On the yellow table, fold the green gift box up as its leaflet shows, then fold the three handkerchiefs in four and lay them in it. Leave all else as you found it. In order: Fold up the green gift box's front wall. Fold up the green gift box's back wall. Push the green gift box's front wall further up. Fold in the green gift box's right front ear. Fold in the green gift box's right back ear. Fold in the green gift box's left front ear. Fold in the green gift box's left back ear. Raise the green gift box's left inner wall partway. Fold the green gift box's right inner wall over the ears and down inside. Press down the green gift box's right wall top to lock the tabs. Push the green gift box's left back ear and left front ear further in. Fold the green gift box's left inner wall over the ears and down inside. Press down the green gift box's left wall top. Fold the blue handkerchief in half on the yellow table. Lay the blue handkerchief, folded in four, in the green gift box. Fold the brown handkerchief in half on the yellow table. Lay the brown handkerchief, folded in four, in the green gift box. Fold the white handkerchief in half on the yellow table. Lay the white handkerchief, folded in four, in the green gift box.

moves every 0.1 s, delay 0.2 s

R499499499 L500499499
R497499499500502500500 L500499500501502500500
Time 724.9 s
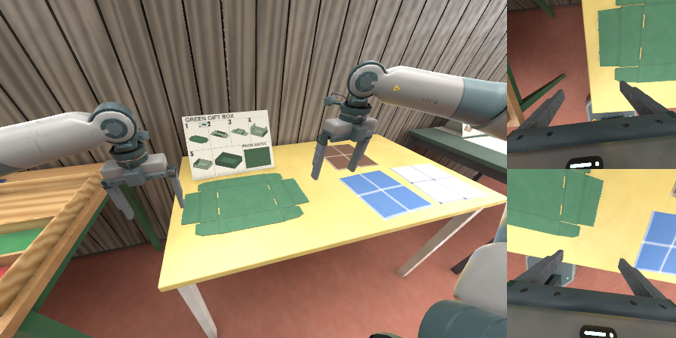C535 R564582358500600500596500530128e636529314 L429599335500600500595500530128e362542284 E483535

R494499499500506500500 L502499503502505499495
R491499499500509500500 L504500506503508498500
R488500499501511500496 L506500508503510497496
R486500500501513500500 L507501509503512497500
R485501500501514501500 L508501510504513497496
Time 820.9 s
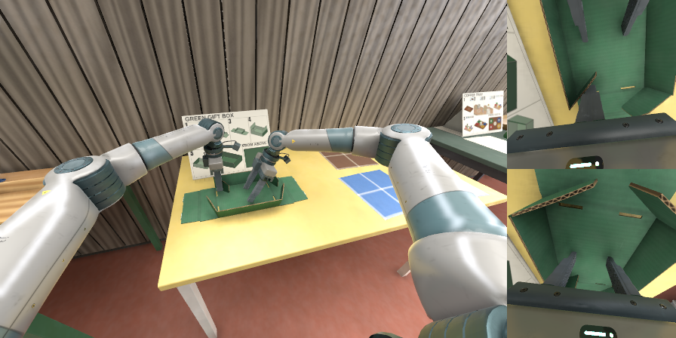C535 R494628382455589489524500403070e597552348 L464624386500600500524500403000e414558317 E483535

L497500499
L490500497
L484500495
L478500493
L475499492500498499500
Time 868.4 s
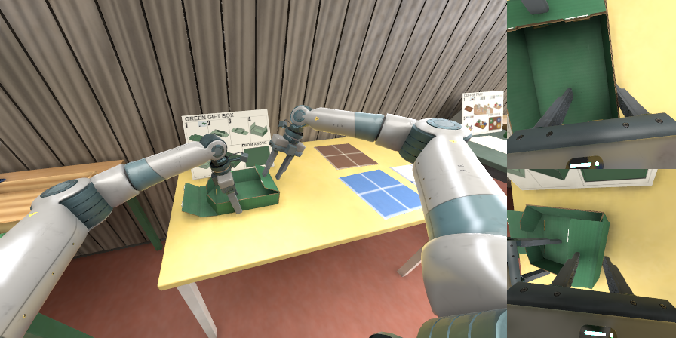C535 R517611390464593491590537522054e607546343 L484628370522597505524500403088e403570313 E483535

R492509498504500485500
R495509499504500485500
R497510499503500485500
R498509500503500487500
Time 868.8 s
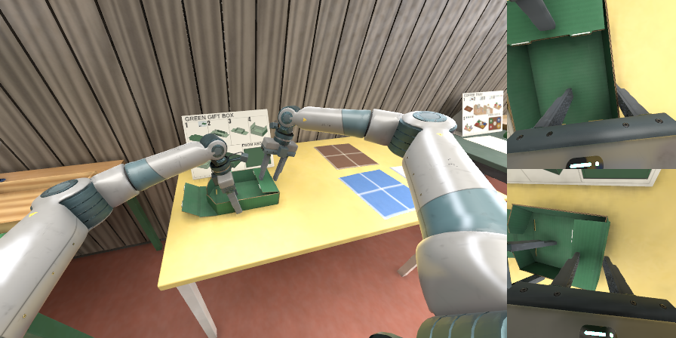C535 R515614390479598495595521523055e600543346 L484628370522597505524500403088e403570313 E483535

R498507500502500490500
R499504500
hold
hold
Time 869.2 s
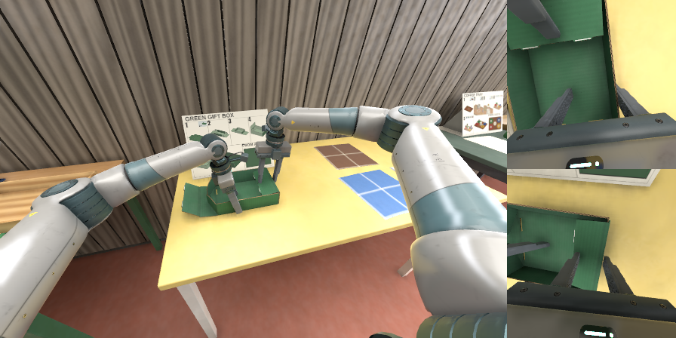C535 R515616390491600497597509523055e594541348 L484628370522597505524500403088e404570313 E483535

hold
R500504500501500497497
R501507500502500494500
R501509501502500493495
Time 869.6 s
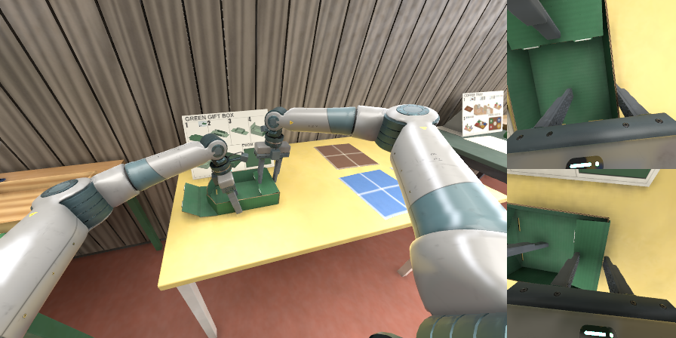C535 R515616390492600498597508523052e593541348 L484628370522597505524500403088e404570313 E483535

R501510501502500493491
R501512500
R501514500500500498494
R501514500
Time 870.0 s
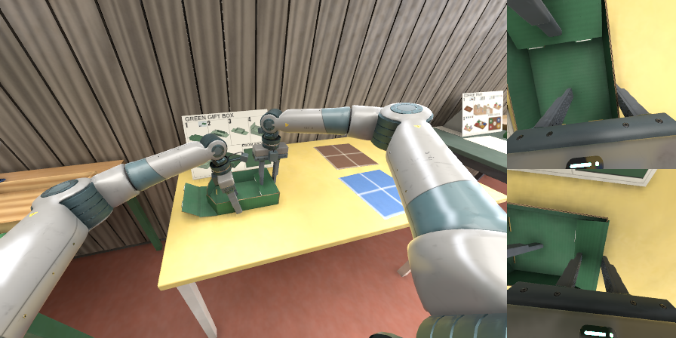C535 R516618390499600500597500523043e590540350 L484628370522597505524499403088e404570314 E483535

R501513500500500500493
R502512500
R501512500500500501493
R502511500
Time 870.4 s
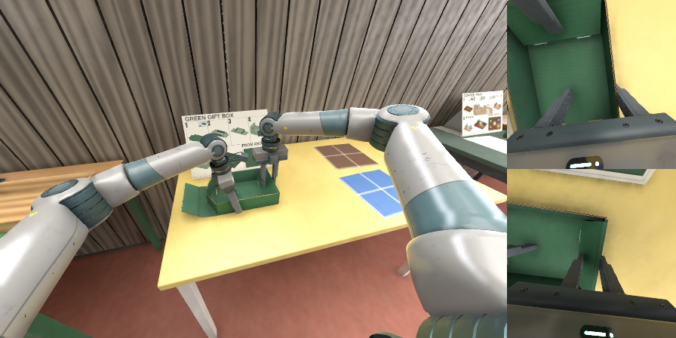C535 R517621391500600500597499523034e590541350 L484628370522597505524499403088e403570314 E483535

R501510500500500501493
R502509500
R501508500
R501508500
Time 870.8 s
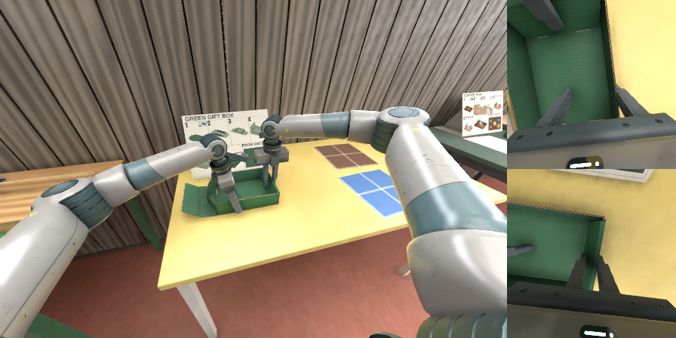C535 R518623391500600501597500523024e591542350 L484628370522597505524499403088e404570314 E483535

R501508500499500500500
hold
hold
hold
